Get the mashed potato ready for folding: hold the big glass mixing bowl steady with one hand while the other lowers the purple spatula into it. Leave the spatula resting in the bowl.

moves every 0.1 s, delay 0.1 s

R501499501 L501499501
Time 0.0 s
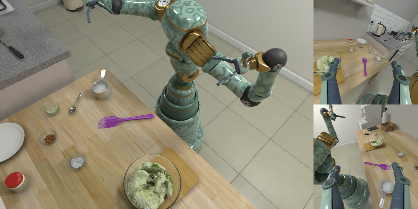C554 R447623450552542426416511447083t500451596i500549597e451649518 L553620373404526496490479597083t500550596i500451597e603670388

R501502501e499505497 L501502501e507499508
R500510501e498515493 L500509501e516501521
R500518501e497525492 L500517501e518505527
R500524501e497530493 L500523501e514510526
R500526500e497530495 L500525501500500500500e510513522
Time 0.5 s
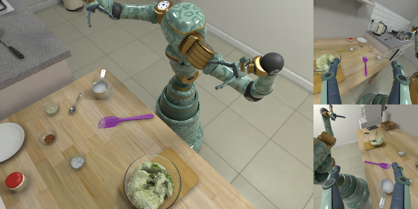C554 R447628450552542426416511447083t500450596i500549597e451655516 L553626373404526496490479597083t500550596i500451597e608671396

R501522500e497527495 L501523501e506514516
R502518501e497524495 L502519501e504513511
R502516501e496522496 L502516501e503512508
R502511502e496517495 L502511501e501510503
R502503501e497508495 Le500505500
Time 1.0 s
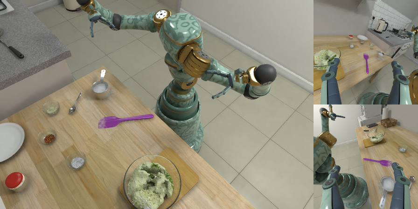C554 R447640450552542426416511448083t500450596i500549597e449670513 L553637374404526496490479597083t500550596i500451597e612678405

hold
R501499501 L501500501
hold
hold
R502502498500502500500t500506500i500491500 L500500500t500493500i500510500
R505505493500504500500t500512500i500488500 L499501499499500500500t500488500i500512500e497505494
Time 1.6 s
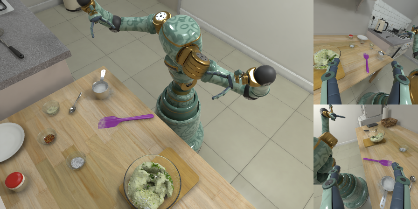C554 R447640450552542425416511448083t500451596i500549597e449672512 L553638373404526496490479597083t500549596i500451597e612679405

R509511484501509501500t500511500i500489500 L496504497498501499500t500488500i500511500e492509484
R512518475502514501500t500510499i500490499 L492508493497502498500t500491499i500510499e489511479
R515522469502517501500t500507500i500489500 L487512489496503498500t500493500i500511500e487511478
R516524468502519501500t500505500i500489500 L483515486495504497500t500495500i500511500e487510479
R516524468502519501500t500505500i500494500 L480517483494504496500t500495500i500512500e490505484
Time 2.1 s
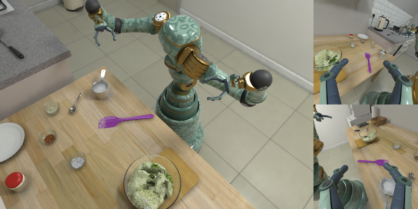C554 R453649437533545417406511469054t500466596i500531597e450677513 L548642369404529498493484599054t500534596i500469597e606685395

R515524470502519501500t500505500i500495500 L478519481494505496500t500495500i500512500e492502487
R515524471502519501500t500507500i500496500 L477521481493505495500t500493500i500505500e493500488
R515525472502519501500t500499500i500493499 L478521481493505495500t500492500i500505500e494499488
R515525474502520501500t500515497i500473491 L479521481493505496500t500492500i500503500e493500488
R514524475501520501500t500503500i500497500 L479522481493505496500t500496499i500509498
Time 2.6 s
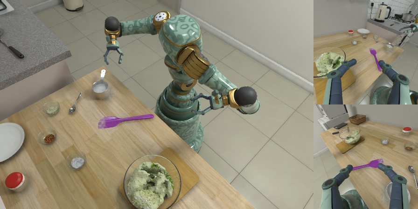C554 R460661422505548413401510500040t500473597i500524597e449679508 L537652360407536503501495600035t500526597i500480597e603685389

R514523476501520501500t500519495i500482493 L479522482493505496500t500483494i500527487
R514524478502520501500t500497501i500513503 L479522482494504495500t500494499i500508498
R515525480502520501500 L480522482494504495500t500483494i500518491
R515525481502519501500t500491502 L480523482493505496500t500505503i500485506
R516525482502519501500 L481524482493505496500
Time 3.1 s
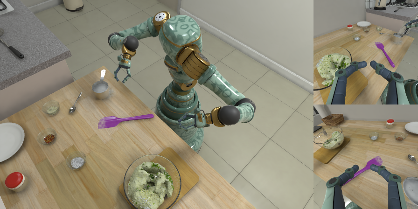C554 R467675409472551419407508536024t500481596i500516596e451685490 L526665349411545506510506599003t500511594i500497592e600683383

R516525484502520501500 L481524483493505495500e489496485
R516525486501520501500 L482525484493505495500t500504501
R516525486501519501500e528522466 L483525484494505496500
R518526487502519501500e536529468 L486524486494504496500
R519527489502519501500e540529472 L489522489495503497500
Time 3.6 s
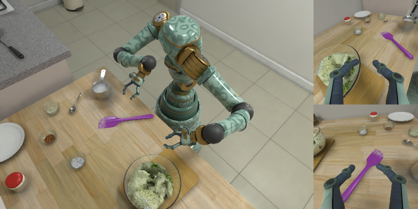C554 R475689400445553436426505567035t500477596i500523597e461694470 L516679339415553509521517596023t500517596i500483597e594680375

R518527491502519501500e541526477 L492518493496502498500
R518527492502519501500e543523481 L495514496497502498500
R518528493502517501500e543521486 L497510498
R516527494501514501500e539518491 L498507499
R511521496501510501500e528512496 L499504500
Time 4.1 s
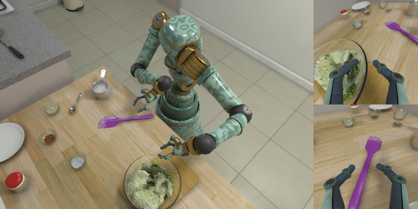C554 R486706394425555463456501590035t500477596i500523597e488709458 L512689334418557509526522594023t500517596i500483597e592679372

R507514498500505500500e518507499 L499502500
R503507500500502500500e511505501 L500501501
R501503500e507504501 L500500501499500500500
hold
hold
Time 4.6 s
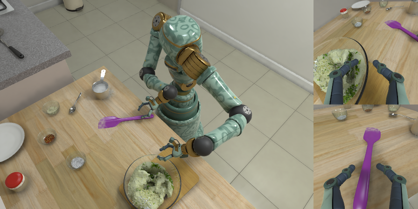C554 R488712393422554469463500593035t500477596i500523597e494712458 L511691334418557508526523594023t500517596i500483597e591679372

hold
hold
L501498502
R501498503 L501498503
L501498503
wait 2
R499504501 L500504501
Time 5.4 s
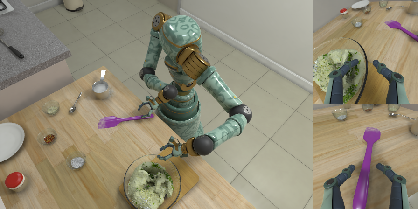C554 R488712394422554469463500593035t500477596i500523597e494712458 L511690334418557508526523594023t500517596i500483597e592679372

R498508500e506505504 L500509500
R498511500e511508506 L500512499
R498513500e511508506 L501514499
R498512500e507506505 L500513500501500500500
R498510500 L500510500
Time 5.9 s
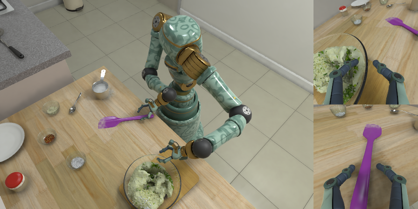C554 R487717393422554469463500593035t500477596i500523597e497715461 L511696333418557508526523594023t500517596i500483597e592680373

R499507501 L500507500
R500503501 L500504501
hold
hold
hold
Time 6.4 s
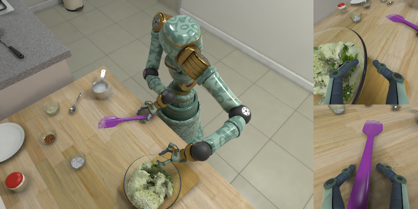C554 R487720393422554469463500593035t500477596i500523596e498716462 L511700333418557509526522594023t500517596i500483597e591681373

Rt500505500i500495500 L501499501t500495500i500505500
L501500501
R500500501 Lt500495500i500505500
Rt500505500i500495500 Lt500495500i500505500
Rt500505500i500495500 Lt500495500i500505500
Rt500505500i500495500 Lt500495500i500505500
Rt500506500i500495500 Lt500495500i500506500
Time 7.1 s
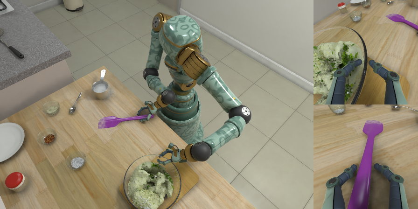C554 R487720393422554468463500593026t500481597i500517597e498716462 L511700333418557509526522594007t500509596i500490597e591681373

Rt500506499i500495500 Lt500495500i500506500
Rt500507499i500495500 Lt500499500i500506500
Rt500507499i500495500 Lt500497499i500505498
Rt500506498i500494498 Lt500492496i500511494
Rt500509497i500487495 Lt500488493i500516489
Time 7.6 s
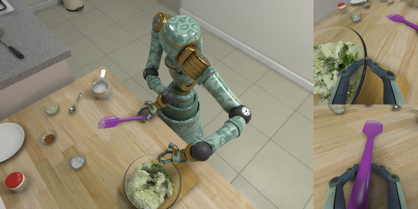C554 R487720393422554468463500593019t500484597i500513597e498716462 L511700333418557509526522594001t500507597i500495598e591681373

Rt500513494i500482491 Lt500488493i500517490
Rt500513495 Lt500487493i500517490
Rt500514495 Lt500488494
Ri500484493 L501498502
R500499502 L501498504
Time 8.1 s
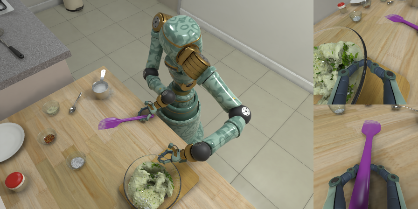C554 R487720393422554468463500593015t500485596i500511596e498716462 L511700333418557509526522594000t500505596i500495597e591681373

R500497502 L502499506
R500496502t500511496 L503498509
R501490501t500507498i500489496 L503498510
R501483500500499500500t500504499i500492498e494493493 L503499510
R501475500500495500500e485488491 L502499507
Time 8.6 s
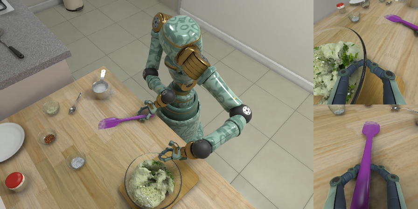C554 R487717393422554469463500593015t500486596i500512596e497715461 L512700336418557509526522594000t500504596i500495597e594682375

R501467500499490500500t500505498i500492497e482488493 L502498504
R500464500499486500500e484490495 L501498503
R500465500500483500500e485492498
R500466500500481500500e485491498
R500466499499481500500e486491498
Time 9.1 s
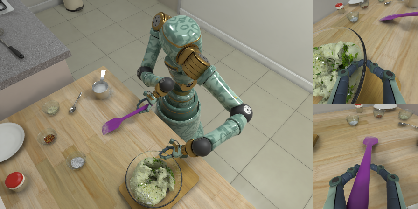C554 R487702392430554454445500583015t500485596i500512597e490710459 L512700337418557509526522594000t500505596i500495597e594682376

R501467497499481501500e488489496
R501468494499481501500e490488494 Li500519489
R502469490499481500500e490486492
R503471487499480500500e485480491
R504474483499480500500e479474492
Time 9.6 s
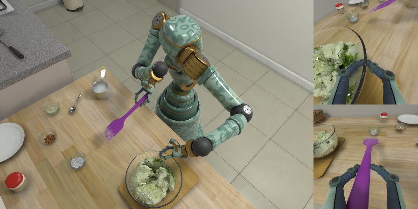C554 R488683387454553429417501555016t500485596i500512597e481702455 L512700337418557509526522594000t500505596i500495597e594682376

R504478479499481500500e478471493
R506483475500481500500e481471494
R507488472500481500500e483471495
R507492471499481500500e489476494
R506495471499481501500e492477494
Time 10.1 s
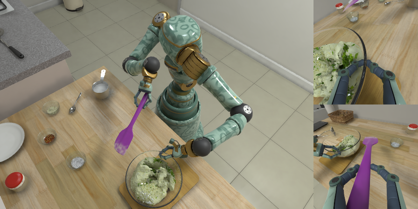C554 R491673373482553417402501522016t500485596i500512597e472687452 L512700337418557509526522594000t500505596i500495597e594682376

R507496470499480501500e493474493
R507497470499481500500e498475491
R507499470499481500500e505480488
R507501470500481500500e509479486
R506502474500482500500e511479485
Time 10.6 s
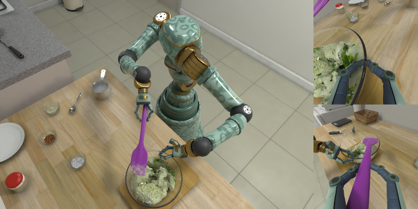C554 R495673358509552415401500489016t500485596i500512597e471677448 L512700337418557509526522594000t500505596i500495597e594682376

R507503479499485500500e506469490
R505502486499490500500e503465493
R500499493499495500500e502472496
R500499499e501485499
hold
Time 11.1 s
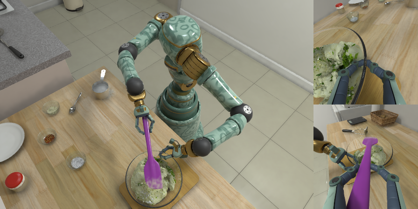C554 R498674347528551419406499467016t500485596i500512597e473660444 L512700337418557509526522594000t500505596i500495597e594682376

R501499502
hold
hold
R501504502
R502510502500499499500
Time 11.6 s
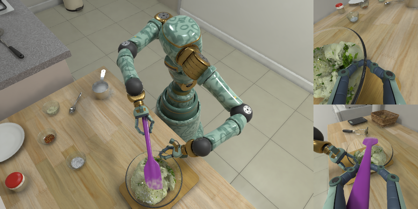C554 R498674347529551419406500467016t500485596i500512597e473660444 L512700337418557509526522594000t500505596i500495597e594682376

R502518502500498499500
R502525502499498499500
R502525502499498499500
R502521502
R502516501
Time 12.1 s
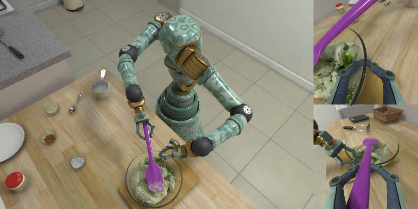C554 R498685347532550420407501463016t500485596i500512597e474669444 L512700337418557509526522594000t500505596i500495597e594682376

R501513501
R501508502e502501499
R501504502e501498499
R501501502
hold
